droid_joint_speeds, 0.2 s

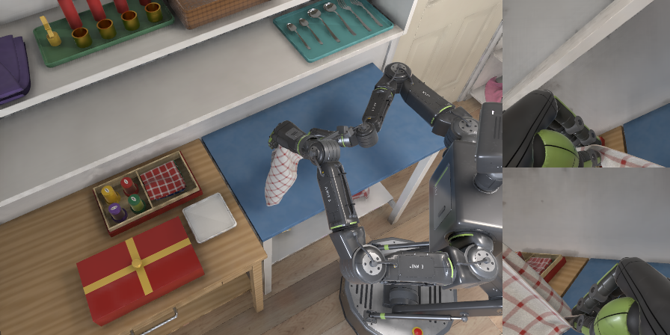R joints 86 51 -88 129 23 -77 143, 536 -130 1022, 58 54 -61, 74 -67 11, 0, tips 14 40 125, 22 49 125, 4 49 126, -13 47 122, -27 49 109. L joints 106 20 -77 80 75 -57 30, 596 -47 1185, 30 -24 -92, -73 56 -39, 0, tips 15 -37 126, 23 -50 125, 4 -48 126, -12 -47 122, -28 -49 109. Torso joints 372. Base. Camera 488 698 2206, 15 -52 -84, -97 -22 -4

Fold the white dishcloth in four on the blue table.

[-0.27, -0.21, 0.02, -0.12, -0.34, -0.10, 0.54, 1.00, 0.000, 0.000, 0.000, 0.000, 0.000, 0.000, 0.000, 0.000, 0.000, 0.000, 0.000, 0.000, 0.000, 0.000, 0.000, 0.01, 0.00, -0.06, -0.12, 0.23, 0.13, -0.28, 1.00, 0.000, 0.000, 0.000, 0.000, 0.000, 0.000, 0.000, 0.000, 0.000, 0.000, 0.000, 0.000, 0.000, 0.000, 0.000, 0.019, 0.000, 0.000, 0.00]
